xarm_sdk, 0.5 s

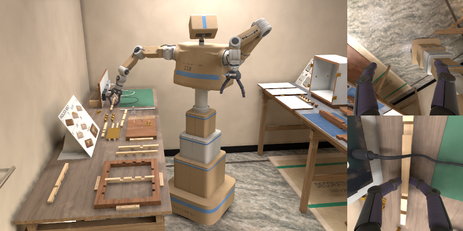R 216 -745 25, 24 -29 -93, -59 71 -37, 9, tips 0 -13 144, 0 13 145. L 285 374 310, 0 0 -100, 0 -100 0, 126, tips 0 75 146, 0 -74 147. Base. Camera 1987 1106 849, -77 -53 -35, -56 83 -1
right.set_servo_cartesian([216.2, -745.2, 25.1, -158.1, 0.0, -140.3])
right.set_gripper_position(63)
right.move_thumb(0.0, -12.7, 144.4)
right.move_index(0.0, 13.2, 144.8)
left.set_servo_cartesian([284.6, 373.5, 310.1, -179.9, 0.2, -0.1])
left.set_gripper_position(850)
left.move_thumb(0.0, 74.6, 146.0)
left.move_index(0.0, -74.1, 146.5)
base.move(0.0, 0.0, 0.0)

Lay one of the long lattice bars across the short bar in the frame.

right.set_servo_cartesian([275.9, -710.7, 51.1, -164.6, -0.2, -140.2])
right.set_gripper_position(0)
right.move_thumb(0.0, 15.2, 127.7)
right.move_index(0.0, -28.7, 116.4)
left.set_servo_cartesian([284.9, 373.9, 310.0, -180.0, 0.3, -0.1])
base.move(-0.1, 0.0, 0.0)
